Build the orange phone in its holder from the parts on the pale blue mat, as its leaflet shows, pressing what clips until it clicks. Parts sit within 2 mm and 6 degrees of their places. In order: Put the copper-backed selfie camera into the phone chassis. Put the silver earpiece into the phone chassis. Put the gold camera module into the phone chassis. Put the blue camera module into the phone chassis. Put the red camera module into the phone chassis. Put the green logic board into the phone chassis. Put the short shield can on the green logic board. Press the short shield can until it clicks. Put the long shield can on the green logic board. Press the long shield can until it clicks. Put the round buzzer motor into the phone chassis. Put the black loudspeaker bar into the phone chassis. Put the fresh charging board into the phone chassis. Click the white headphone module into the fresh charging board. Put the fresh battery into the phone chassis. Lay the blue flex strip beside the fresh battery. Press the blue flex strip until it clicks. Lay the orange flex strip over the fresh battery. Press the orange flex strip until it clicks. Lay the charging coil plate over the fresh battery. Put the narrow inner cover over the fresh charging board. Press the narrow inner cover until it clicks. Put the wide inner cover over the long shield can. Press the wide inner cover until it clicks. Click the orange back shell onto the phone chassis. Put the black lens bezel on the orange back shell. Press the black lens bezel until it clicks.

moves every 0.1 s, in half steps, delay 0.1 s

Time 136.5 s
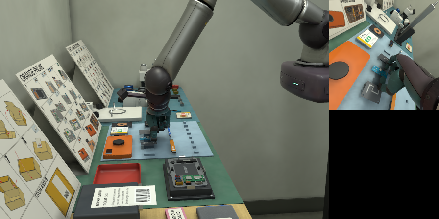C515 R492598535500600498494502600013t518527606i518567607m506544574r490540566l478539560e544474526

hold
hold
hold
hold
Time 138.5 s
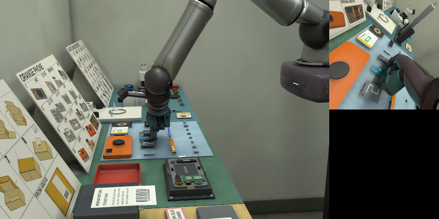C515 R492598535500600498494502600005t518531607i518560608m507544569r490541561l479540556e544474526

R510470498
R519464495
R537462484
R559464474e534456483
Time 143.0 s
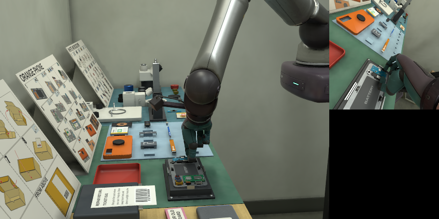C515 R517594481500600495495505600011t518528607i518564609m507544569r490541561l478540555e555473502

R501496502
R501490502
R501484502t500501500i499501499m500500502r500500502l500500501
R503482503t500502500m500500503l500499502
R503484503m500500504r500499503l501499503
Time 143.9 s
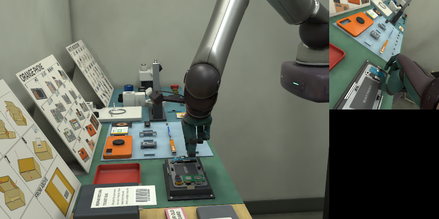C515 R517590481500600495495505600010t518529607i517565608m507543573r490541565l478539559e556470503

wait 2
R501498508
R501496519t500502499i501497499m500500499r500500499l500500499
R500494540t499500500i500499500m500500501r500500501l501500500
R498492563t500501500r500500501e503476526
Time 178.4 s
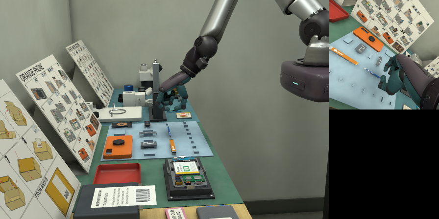C515 R506581554500600500400500493005t518531606i518560607m506543573r490540565l478539559e572454584

R484524555i500502501e499530537
R490534536
R496540518
R498542507
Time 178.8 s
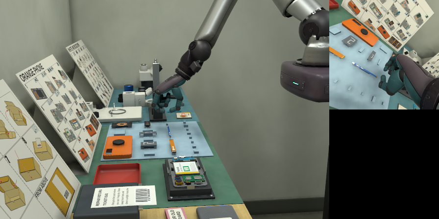C515 R503586564500600500400500493005t518532607i518561608m506543575r490540566l478539560e573459591

R503538501
R502532499
R502522499
R502514499
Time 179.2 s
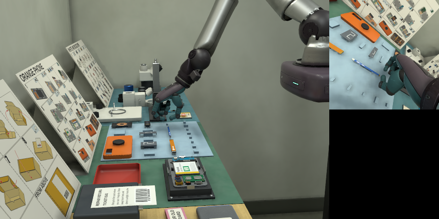C515 R503592564500600500400500493005t518532607i518561608m506543575r490540566l478539560e570466596

R502506499
hold
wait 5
R501500497
hold
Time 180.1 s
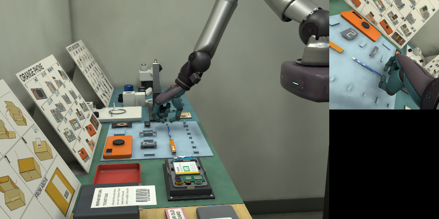C515 R503594564500600500400500493005t518532607i518561608m506543575r490540566l478539560e569468597

hold
hold
R502502499
R504504499
R503510497
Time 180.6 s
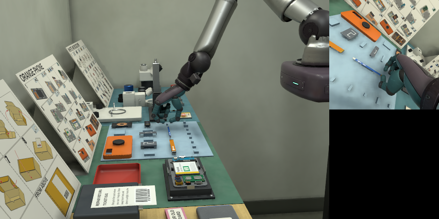C515 R503594564500600500400500493005t518532607i518561608m506543575r490540566l478539560e569469597

R503514497
R501516497
R502514499
R502510499
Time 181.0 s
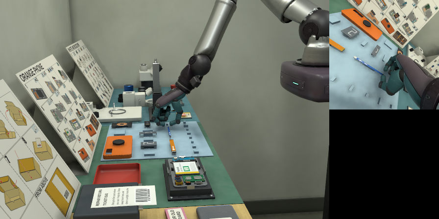C515 R503597563500600500400500493005t518532607i518561608m506543575r490540566l478539560e568471598

hold
R502502499
hold
hold
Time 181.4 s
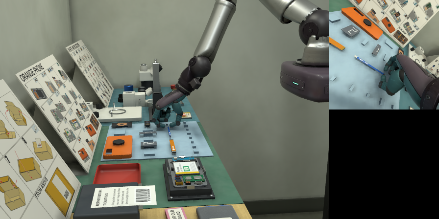C515 R503598563500600500400500493005t518532607i518561608m506543575r490540566l478539560e568472599

hold
Rt500505500i500495500
hold
Ri501495500
Ri501495500
Ri501495500
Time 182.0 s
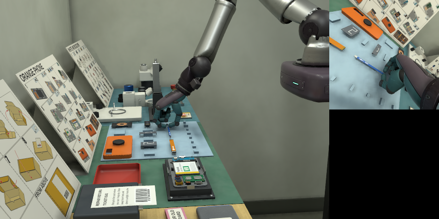C515 R503598563500600500400500493000t518537607i519557608m506543575r490540566l478539560e567472599

Rt500501500i500495500
Rt500502499i500497499
Rt500500499i500499499
Rt500502498i500498498m500500498r500500499l501500499
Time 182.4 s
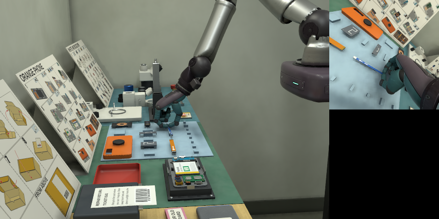C515 R503598563500600500400500493000t518537607i519552609m506543575r490540566l478539560e567472599

Rm500500497r500501498l501500498
Rm500500497r500500497l501500497
Rm500500497
Rr500500498l500501498
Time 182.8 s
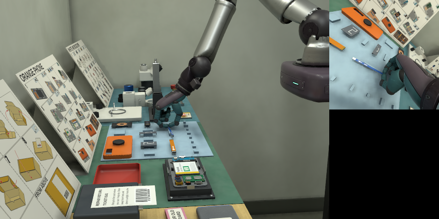C515 R503598563500600500400500493000t517537606i519552608m506543572r490540564l479539558e567472599

R502496499m500500498
R502494499
R502486499
R502480499
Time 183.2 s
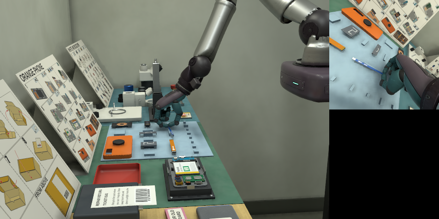C515 R503598563500600500400500493000t517537606i519552608m506543570r490540562l479540556e568472599

R502470495
R504464488
R508460469
R511462449
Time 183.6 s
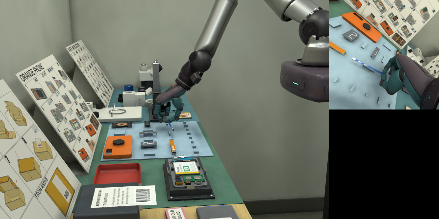C515 R503593563500600500400500493000t517537606i519552608m506543569r490540562l479540556e569467596

R516470422e486474456
R518478399e473482450
R523488378e459492441
R525494365
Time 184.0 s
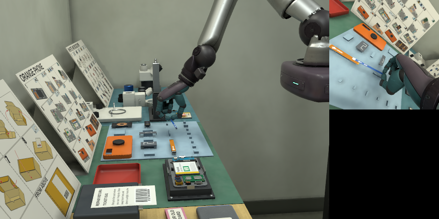C515 R506588548500600500400500493000t517537606i519552608m506543569r490540562l479540556e567462588

R526498356
R527500354e443510414
R530500355500498500500e445516414
R530500355e449520408
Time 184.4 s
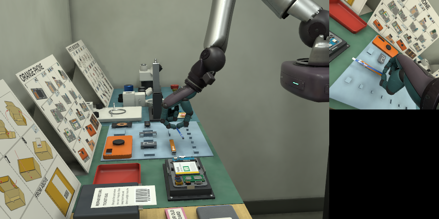C515 R510587522500600500400500493000t517537606i519552608m506543569r490540562l479540556e557462574

R528500356e451522403
R527502360e457526401
R526504373e462528409
R524506391
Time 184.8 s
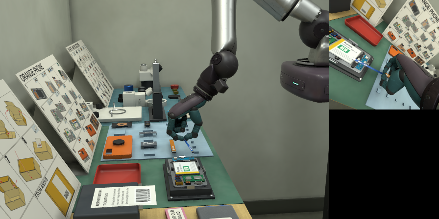C515 R514588497500600500400500492000t517537606i519552608m506543569r490540562l479540556e549466558

R518508415
R511510438
R508508463
R506508483
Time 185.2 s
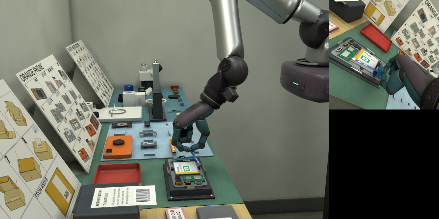C515 R517590482500600501400500492000t517537606i519552608m506543569r490540562l479540556e544470545

R502504495
hold
hold
hold
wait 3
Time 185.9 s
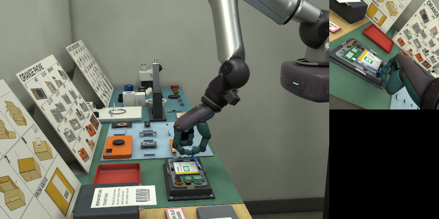C515 R517590480500600500400500492000t517537606i519552608m506543569r490540562l479540556e543472543

R501498504
R502498506
hold
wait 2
R500500500502504499500
